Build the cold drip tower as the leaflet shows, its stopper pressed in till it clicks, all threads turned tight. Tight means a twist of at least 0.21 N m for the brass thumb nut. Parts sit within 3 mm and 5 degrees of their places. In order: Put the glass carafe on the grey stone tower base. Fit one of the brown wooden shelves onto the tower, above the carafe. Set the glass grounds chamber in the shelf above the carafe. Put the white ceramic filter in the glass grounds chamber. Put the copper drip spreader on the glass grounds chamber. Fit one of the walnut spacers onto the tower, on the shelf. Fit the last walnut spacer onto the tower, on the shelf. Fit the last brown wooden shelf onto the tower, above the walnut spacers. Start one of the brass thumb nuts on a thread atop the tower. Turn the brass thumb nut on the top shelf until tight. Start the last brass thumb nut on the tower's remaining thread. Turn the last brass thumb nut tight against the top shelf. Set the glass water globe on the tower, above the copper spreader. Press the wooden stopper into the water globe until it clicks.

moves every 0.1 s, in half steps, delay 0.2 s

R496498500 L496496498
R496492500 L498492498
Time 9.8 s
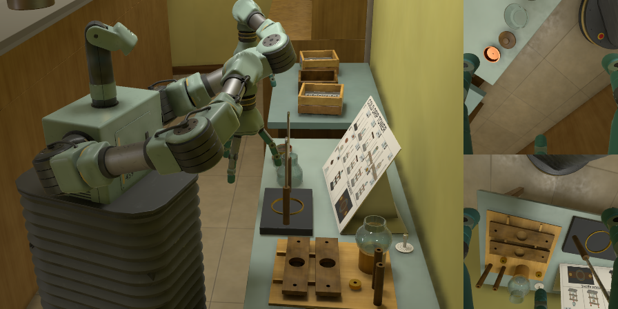C525 R503660585500600500543500590142t500418647i571541647m429541647e476618523 L511656726500600500457500410142t500582647i571459647m429459647e528611660

R496478500e500482502 L498478500e502486498
R498460498e500464502 L498460500e502468498
R498442498e500446502 L496440500e500448498
R496434498e500438502 L496432498e500442498
R496432498e500438502 L496430498e500440498
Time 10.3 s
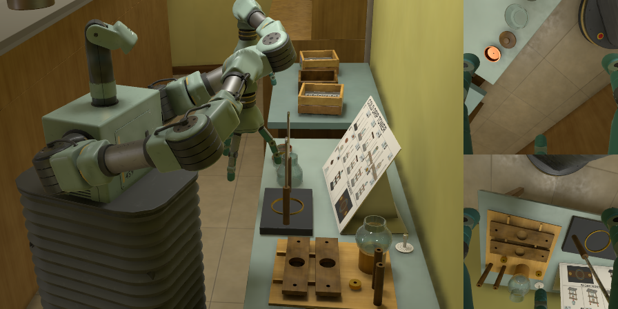C525 R503658585500600500543500590142t500418647i571541647m429541647e476616523 L512654726500600500457500410142t500582647i571459647m429459647e528609660

R496436500e500440502 L496436498e502444498
R498448500e504450500 L498448500e504452498
R498466500e504466500 L498466500e506470498
hold
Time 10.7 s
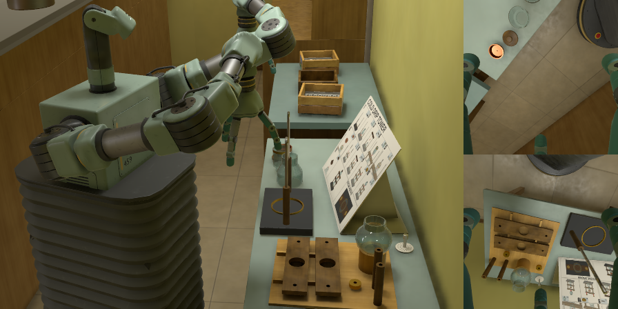C525 R503648585500600500543500590142t500418647i571541647m429541647e476606523 L511643726500600500457500410142t500582647i571459647m429459647e527599660

hold
hold
hold
B501501502
